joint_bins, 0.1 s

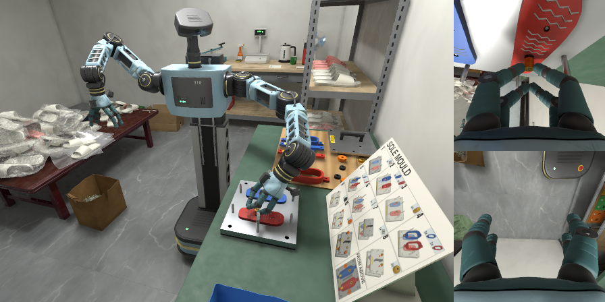R joints 25 132 -22 135 -56 71 112, 302 -360 197, 0 0 -100, 0 100 0, 112, tips 19 -66 131, 19 66 131, -19 66 131, -19 -66 131. L joints 81 54 -91 52 -54 73 6, 588 362 71, 17 -55 -82, 96 29 1, 10, tips 19 13 130, 19 -14 130, -19 -5 130, -19 6 130. Torso joints 683. Base. Camera 1185 431 603, -85 -22 -48, -23 97 -3

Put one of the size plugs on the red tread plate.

128 128 128 128 128 128 128 255 128 128 128 128 128 128 128 128 128 128 128 128 127 128 128 128 128 127 128 0 128 128 128 128 128 128 128 128 128 128 128 128 128 128 128 128
